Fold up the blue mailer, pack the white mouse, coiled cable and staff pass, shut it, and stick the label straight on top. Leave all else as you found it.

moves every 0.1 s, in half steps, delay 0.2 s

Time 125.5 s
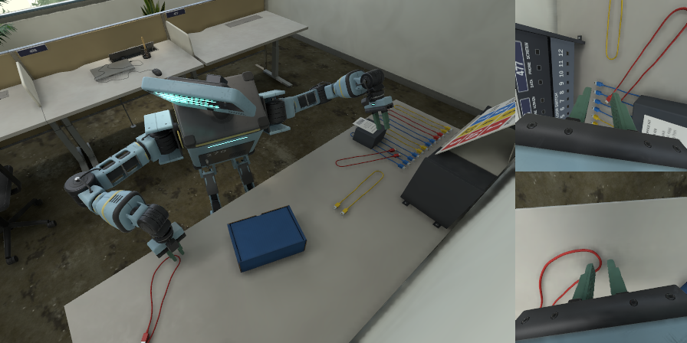C548 R419723347513599488568500573022e342672386 L627684474529579446462561569034e573687551

hold
R500510500
R500510500500500500497
hold
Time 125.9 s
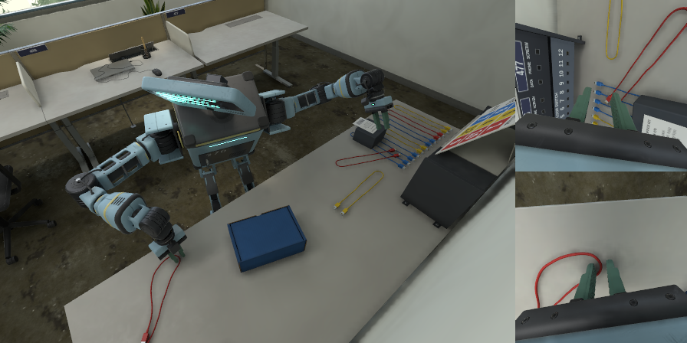C548 R419725347513598488568500573019e342673386 L627684474529579446462561569034e573687551

R497510497500502500497
hold
R497510497501500501497
R499510499500500503497
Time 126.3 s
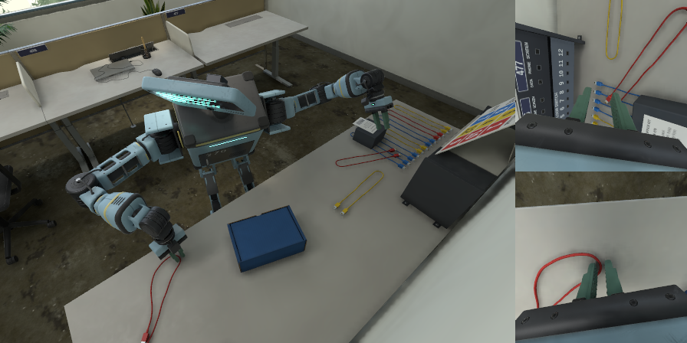C548 R419725347513598488568500573015e342673386 L627684474529579446462561569034e573687551

R499510499499500501497
R499510499500500500500
R497510497500500500497
hold
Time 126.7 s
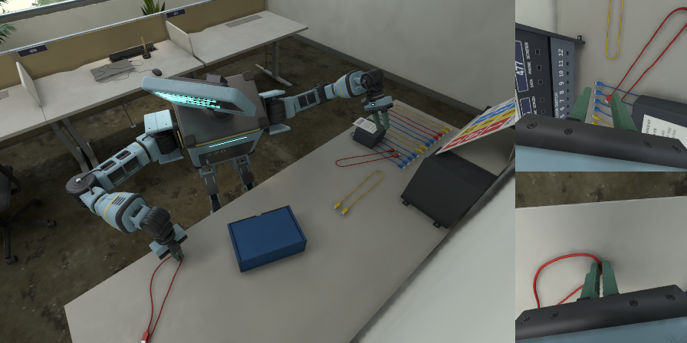C548 R419725347513599488568500573007e342673385 L627684474529579446462561569034e573687551

hold
hold
R497504494
R501490493500500500506
R504476490
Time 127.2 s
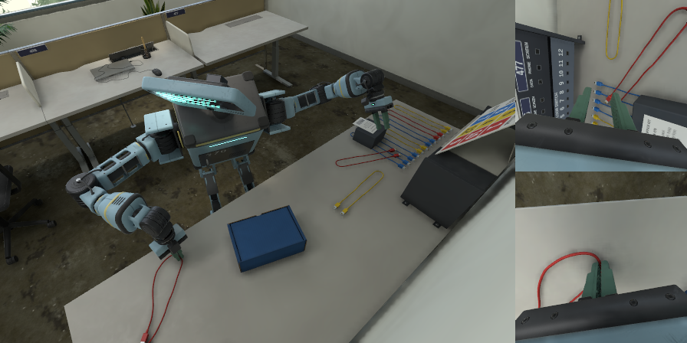C548 R419725347513598488568500573004e342673386 L628684474529579446462561569034e573687551

R507468493
R506474497
R501486499
hold
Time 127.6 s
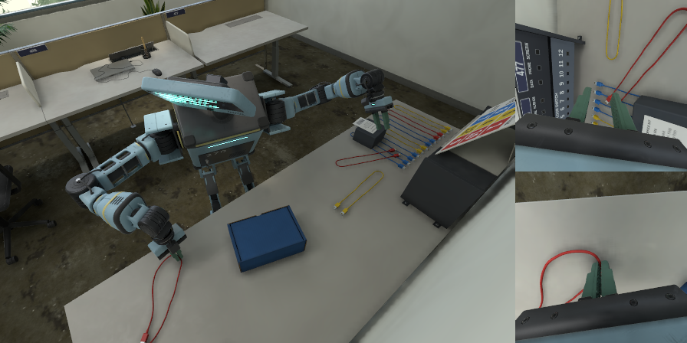C548 R420722345513598488568500573004e343672385 L627684474529579446462561569034e573687551

hold
hold
R531494478500512500500e533486479
R563490455499524501500
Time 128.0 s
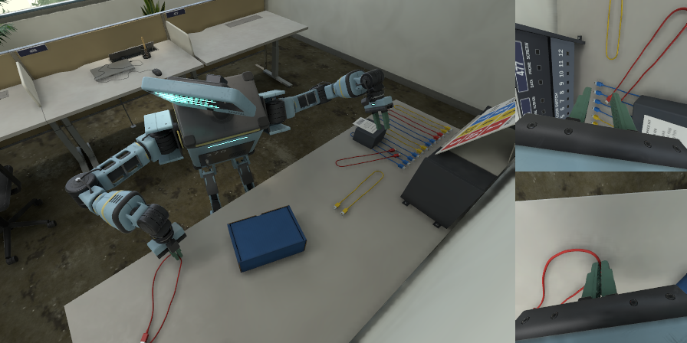C548 R420720345513598488568500573004e344671385 L627684474529579446462561569034e573687551

R578488448499528501500
R578492451499526501500
R580494452500526500500
R582498452499524499500
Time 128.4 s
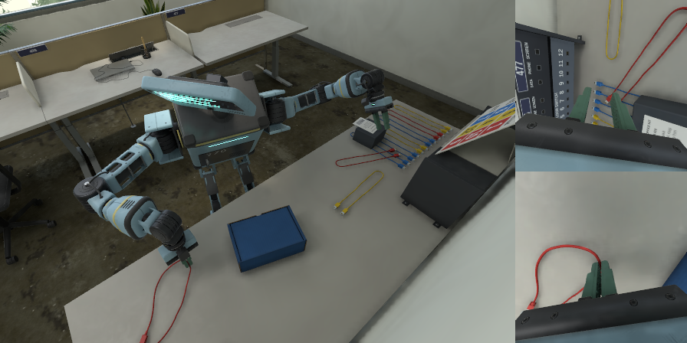C548 R433718336510599486579500561004e355669378 L628684474529579446462561569034e572687551

R584502454497524500500
R582504458497522500500
R581506460499522499500
R579508464499522499500
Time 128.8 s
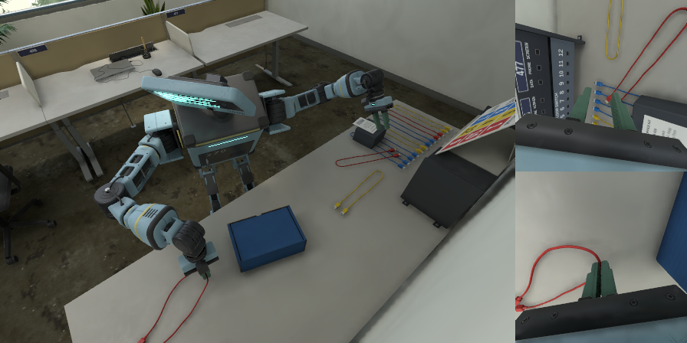C548 R448717327508599485588500548004e375668371 L627684474529579446462561569034e572687551

R578510471500520500500
R574514478499520501500
R565518483497518500500
R552520488497512500500
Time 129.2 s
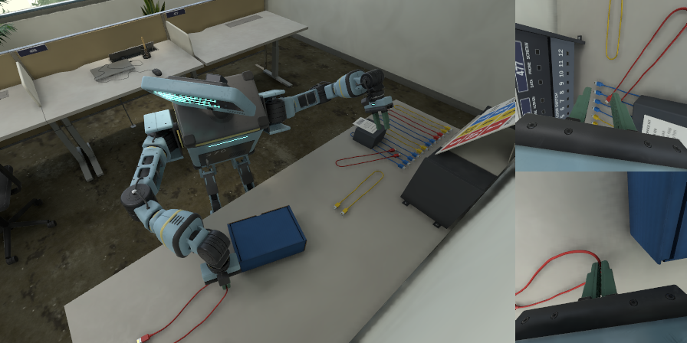C548 R467719319505599484595500531004e397669369 L627684474529579446462561569034e572687551

R537524492499506499500
R524526496500502500513
R510518499
hold
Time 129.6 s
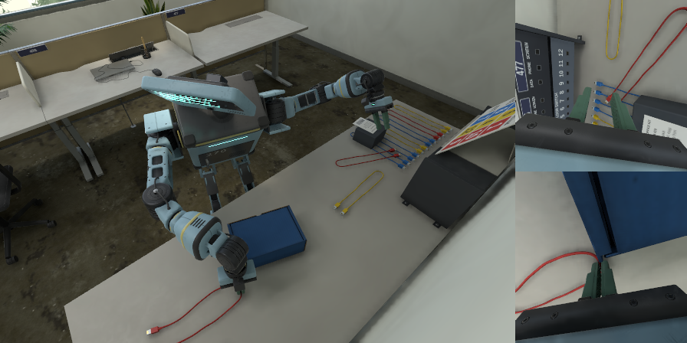C548 R477724317504598483597500523004e412671371 L627684474529579446462561569034e572687551

hold
R500496500
R500472500
R499442501
R487426504499504499500
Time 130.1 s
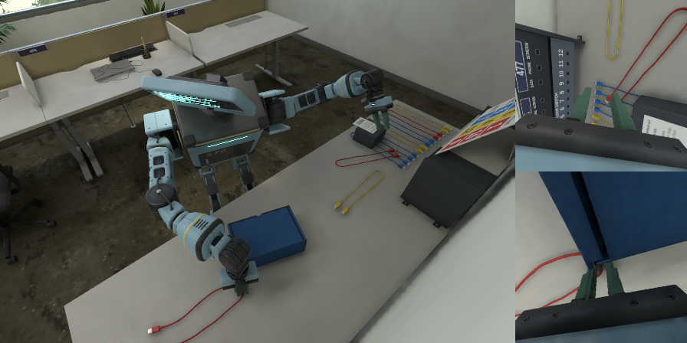C548 R478725317504599483597500523017e415672372 L627684474529579446462561569034e572687551

R469430511500508497506
R436442518501514499500
R408452529501520499509e391470487
R391456535501524499500e376472496
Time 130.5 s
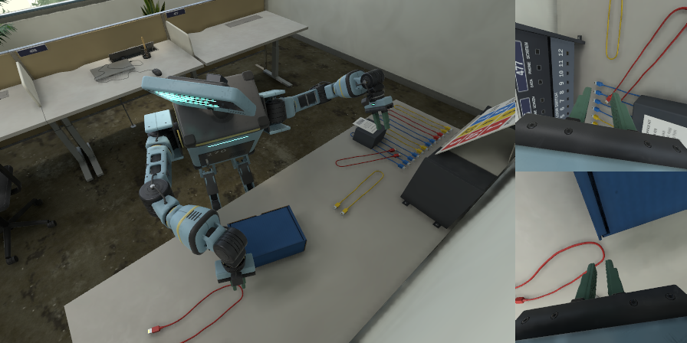C548 R475712318504598483598500521018e410665371 L628684474529579446462561569034e572687551

R384456539500524497505
R382456540501524499500
R384454539503526497504
R384456539503526497500
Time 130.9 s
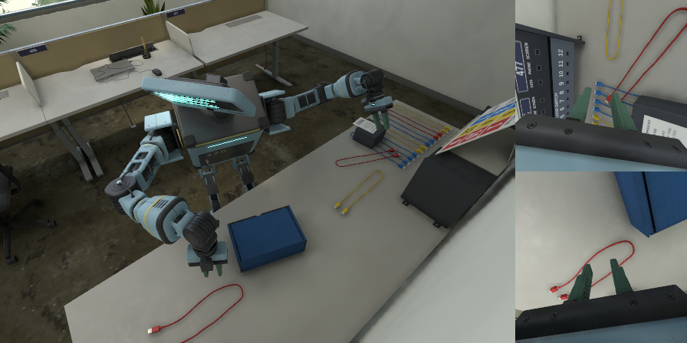C548 R454702325503598482600498505032e385660371 L627684474529579446462561569034e573687551

R382456537501526499504
R384454539501524499500
R391458537503522497500
R431474524501516499500
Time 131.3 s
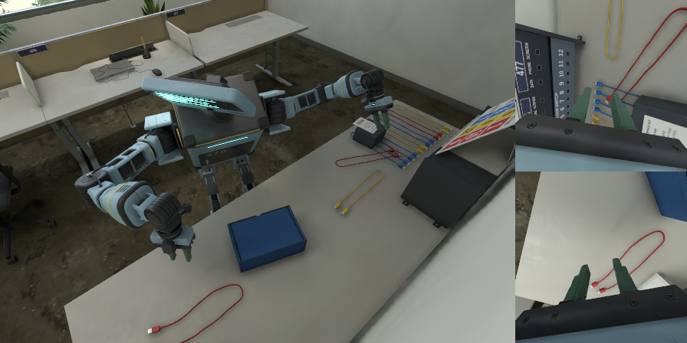C548 R429692333502598482599496486040e362657377 L627684474529579446462561569034e573687551

R474492508
hold
hold
hold
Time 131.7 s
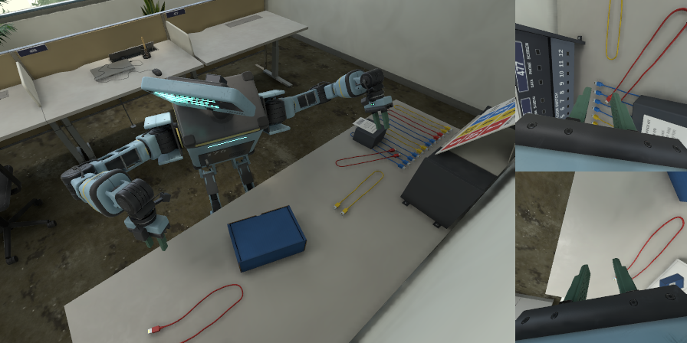C548 R414686339501598482597494475040e349657383 L627684474529579446462561569034e573687551

hold
B498498504
B492493518
B484486536
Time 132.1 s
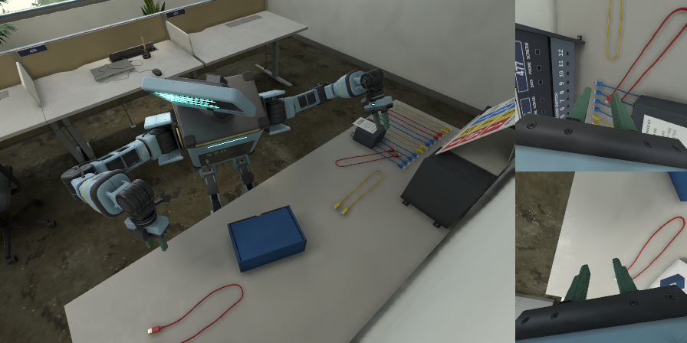C548 R414686339501598482597495475040e350657383 L627684474529579446462561569034e573687551

L496496504499500499500 B477479551
B473475559
B472474561
L499500499 B475477556
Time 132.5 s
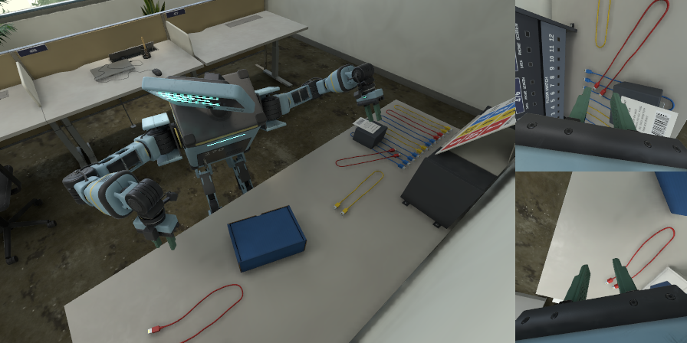C548 R422686340502598483599495484040e353657378 L622684494534579449456561565034e560687566

B480482544
B488490527
hold
hold
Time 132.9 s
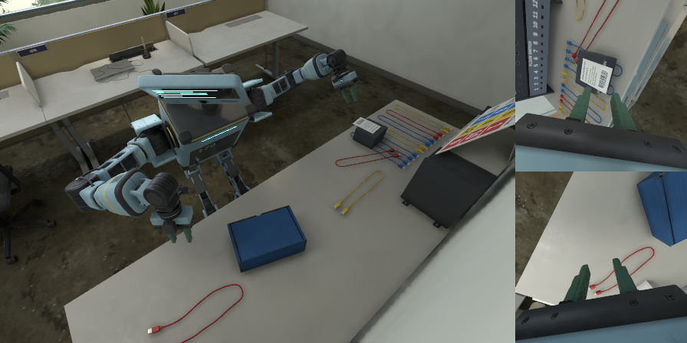C548 R433686345505598483600495501040e360657371 L605684530543579455446562557034e532688591

hold
hold
hold
hold
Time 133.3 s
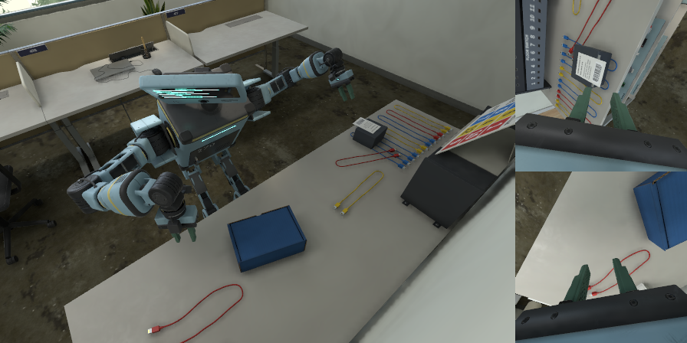C548 R435686345505598483600495502040e361657370 L604684533543579456445562556034e530687593

hold
L511536492496500496500
L521570482490502490500
L524578482479502479500e443532525
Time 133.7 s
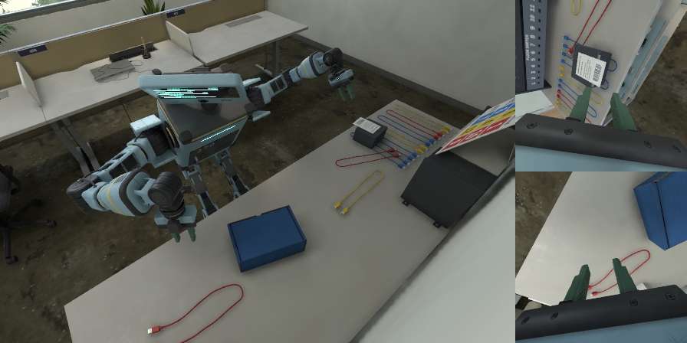C548 R435686345506598483600495502040e361657370 L604684533543579456445562556034e530687593

L521568482466500466500
L517556483461500460500e424556519
L517544480461500460496e433548512
L523534478469500469500e465528504
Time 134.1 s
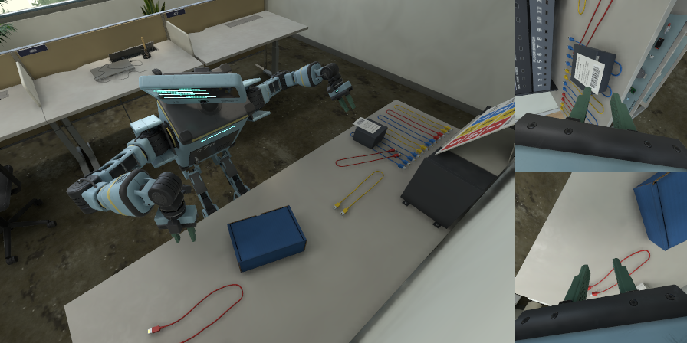C548 R435686345506598483600495503040e361658370 L608699529553564445455577546034e519694597

L526526475479500479500e493512499
L517516483489500489500e504500499
L506506494
hold
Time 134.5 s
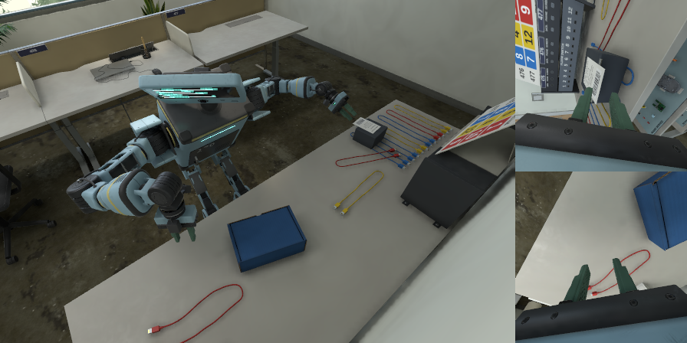C548 R435686345506598483600495502040e361657370 L613706524565537433475593526030e511701598

hold
L510498490500500500494e514482500
L519498479500502500488e528464500
L521496476e531468497
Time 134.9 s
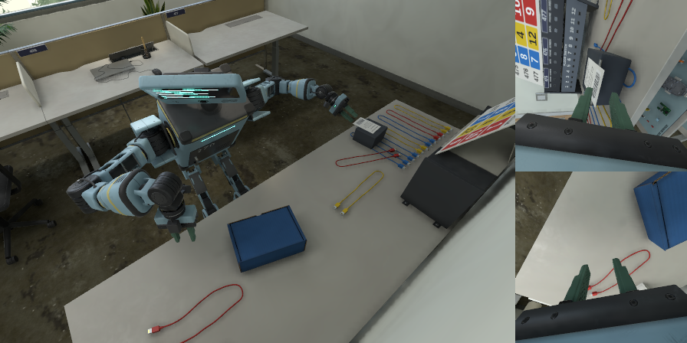C548 R435686345506598483600495502040e361658370 L614707523565534433476594525030e512701598

L519494482e523488494
L510494490e513496496
hold
L500500500
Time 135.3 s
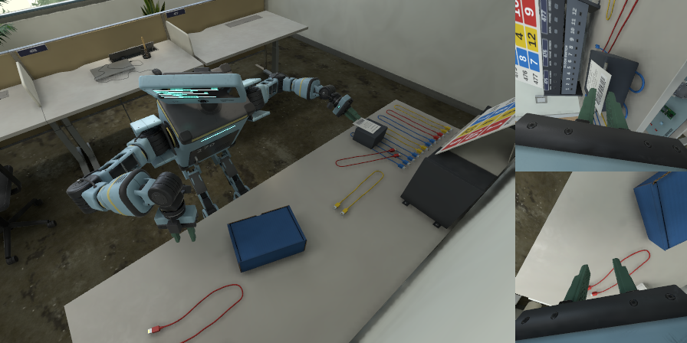C548 R435686345506598483600495503040e361657370 L617706519565534432477594525018e517695598

L500500500500500500482
hold
hold
hold
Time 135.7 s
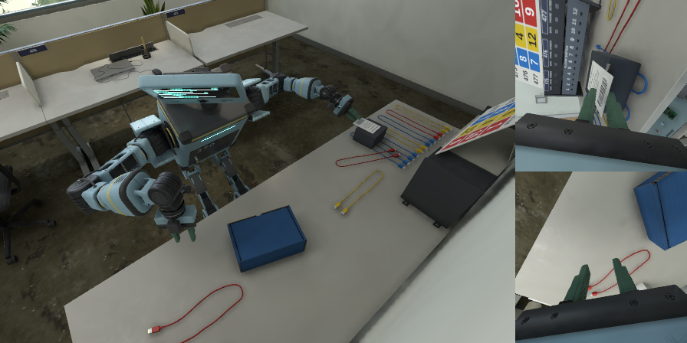C548 R435686345506598483600495502040e361658370 L618706519565534432476594525013e518695597

hold
hold
L496490504
L490474510
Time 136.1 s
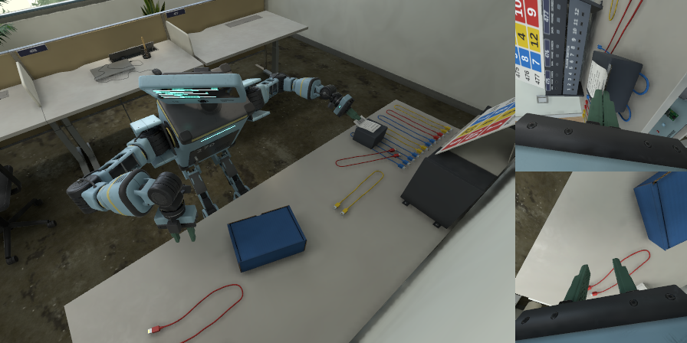C548 R435686345506598483600495502040e361658370 L618705518565533432477594524000e518695597

L486456514
L481450518e483498508
L477446522
L476446521
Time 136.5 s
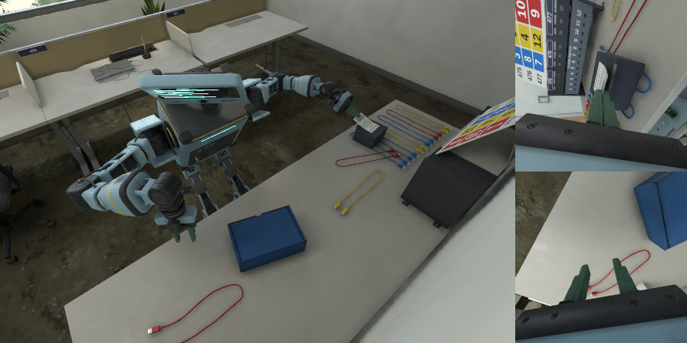C548 R435686345506598483600495502040e361658370 L617700520565534432477594525000e516694598

L472450505
L466454480500502500500e491494506
L458460438499506499500e508488500
L454464402497508500500e528478495
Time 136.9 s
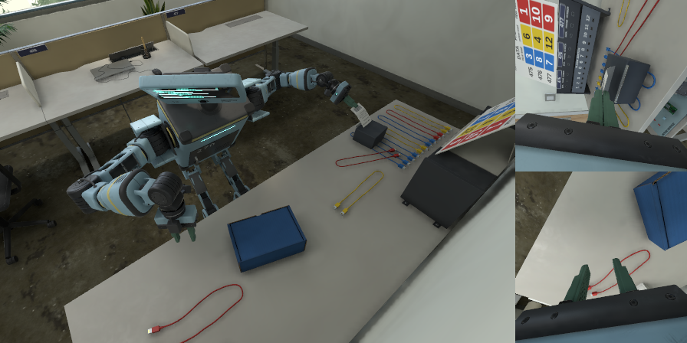C548 R435686345506598483600495503040e361658370 L611689524565534432476594525000e513692600

L450468384497508500500e545474486
L448468382499508499500e557476478
L448468382499508499500e568478466
L450468384499508499500e577478458
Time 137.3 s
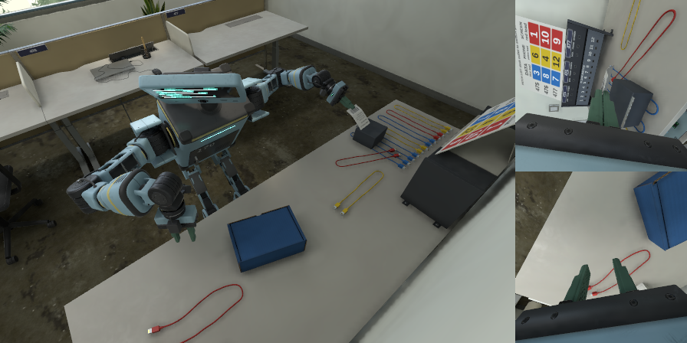C548 R435686345506598483600495502040e361658370 L601681506562534429478594525000e518688599

L450468384497508500500e581472451
L448470382499508501500e587466440
L447466384497508500500e587462426
L448468385499508499500
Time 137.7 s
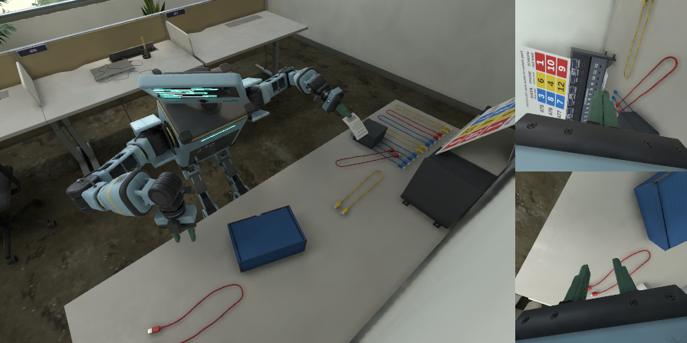C548 R435687345505598483600495502040e361658370 L591676484558533426480594526000e534683591

L448468385499508499500
L448468385499508499500
L448468385497508500500
R504500496 L448470388499506501500
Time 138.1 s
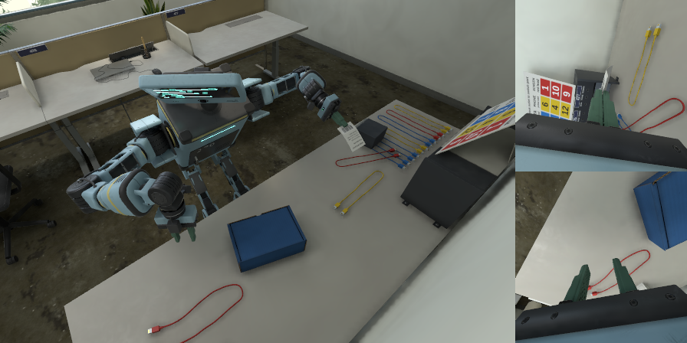C548 R435686345506598483600495502040e361657370 L580669460554532422482595526000e552674573

R526504480 L444480395500506500500e540454387
R553510465 L438492403499508499500e526460393
R589512468499500499500 L430506415499508499500e518470398
R615508482496500499500 L421520423499508499500e511476400
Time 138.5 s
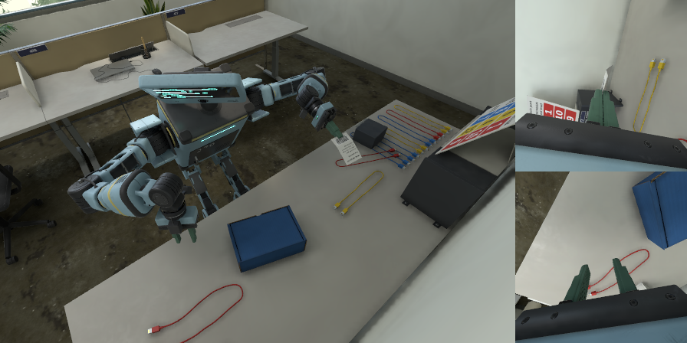C548 R437686343506598483600495502040e363657369 L567662433550531419483595527000e564664548

R620506494494500497500 L417528430499508499500
R615506499494500497500 L414532433497508500500
R610506501494500497500 L416532434
R603506502496500499500 L416530434500506500500e487494392
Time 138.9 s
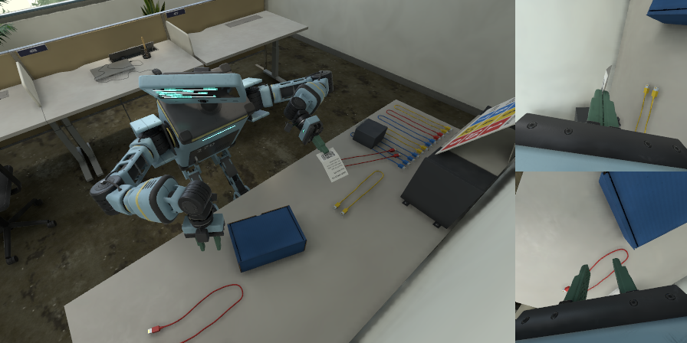C548 R455688339506598482600494503040e384656367 L553664417546530417485595527000e566658527

R565504500 L417530433500508500500e479494397
L417530433499508499500e472496398
R501498499499500499500 L413530434499506499500
L413530434499506499500
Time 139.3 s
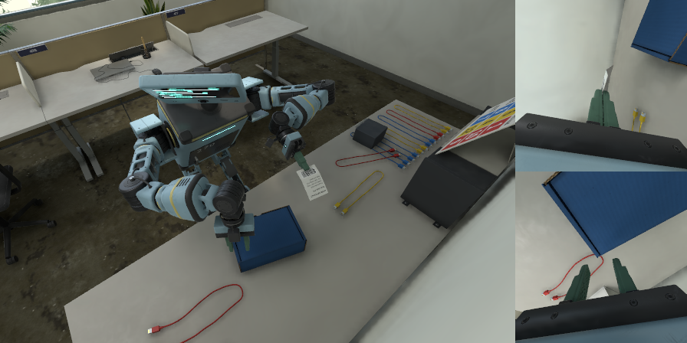C548 R479690339507598480600494503040e403655370 L533672402541530414487595527000e564657504

L417532433499508499500
L417532433500508500500e451514411
L416530434500506500500e444508415
L416530434499506499500
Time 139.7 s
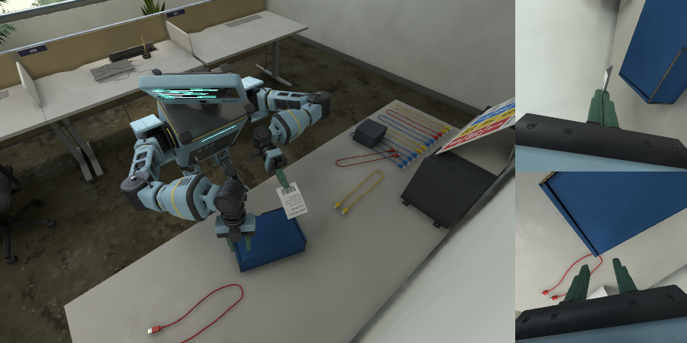C548 R479690338507598479600493503040e403655370 L514679387537529412489596526000e555660482

L417532436499508499500
R500498500 L423528439
L452518463500504500500
L482506487
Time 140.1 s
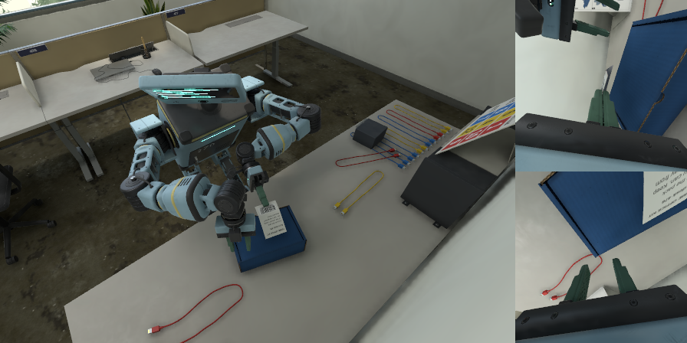C548 R479690338507598479600493503040e403655370 L496685373533528410491596526000e542663465

hold
hold
hold
hold
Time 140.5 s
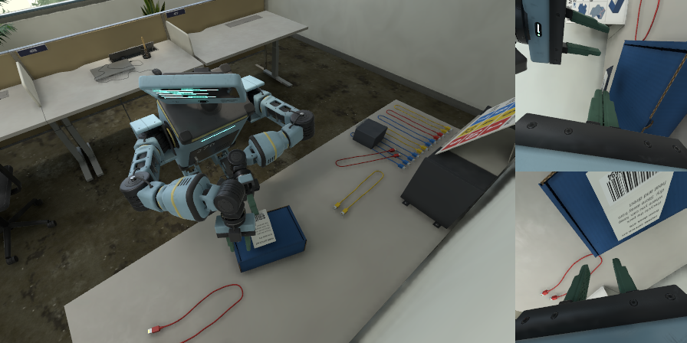C548 R479689338507598479600493503040e403655370 L490687368532528409491596526000e537665459

R499500499
hold
hold
hold
L501516499
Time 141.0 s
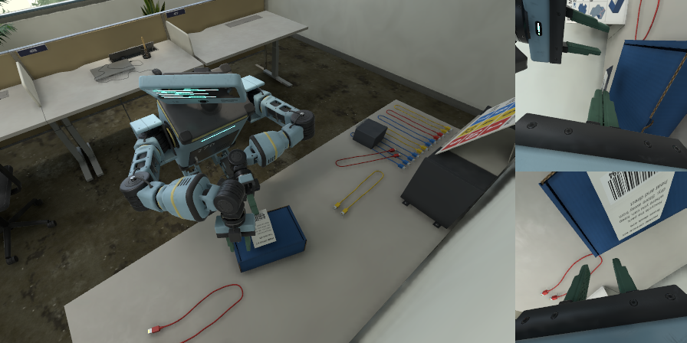C548 R478690338507598479600493503040e403655370 L490687368532528409491596526000e537665459

L501530499
R501502499 L500536500
L499532501e496512496
R500500500 L497530503e497508497
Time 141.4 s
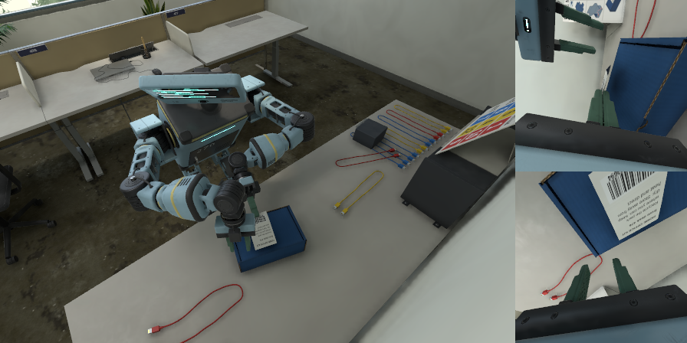C548 R478690338507598479600493503040e403655370 L490692368532528409491596526000e537667459

R504500501500498500500 L497526506e499506499
R528510511497486503500 L497524506e499500499
R555520524497474506500 L497524506e493488496
R569526530499470507500 L497520506e493484496
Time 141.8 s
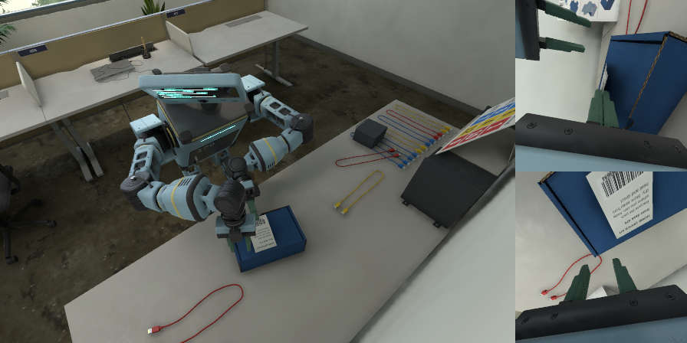C548 R479690338507598479600493504040e403655370 L490698369532528409491596526000e537669459

R569526530499470507500 L499518507e494486497
R559530526497474506500 L499514504e494490497
R544532519497480503500 Le500498500
R523538511499488501500
